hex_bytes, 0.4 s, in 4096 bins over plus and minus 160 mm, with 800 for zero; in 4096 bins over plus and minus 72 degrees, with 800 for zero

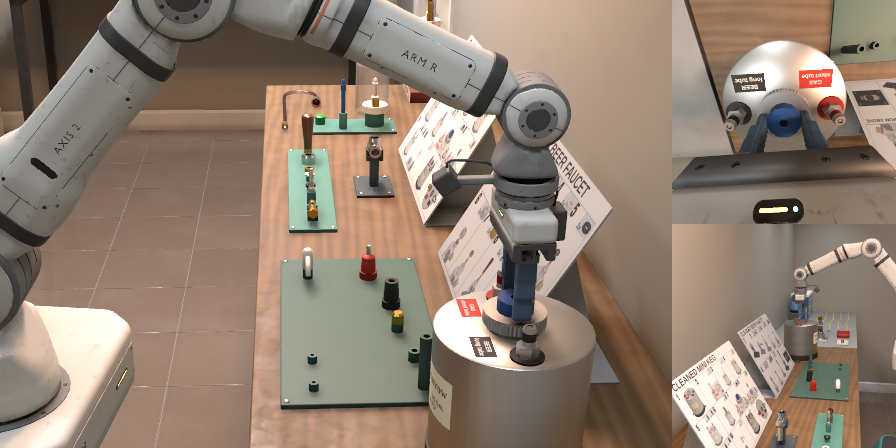R 208 531 995, 1 100 -1, -7 1 100, 41. Camera 1556, 0 40 91, 100 -1 0

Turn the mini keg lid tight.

7FD7FD8058087FECE8ADB
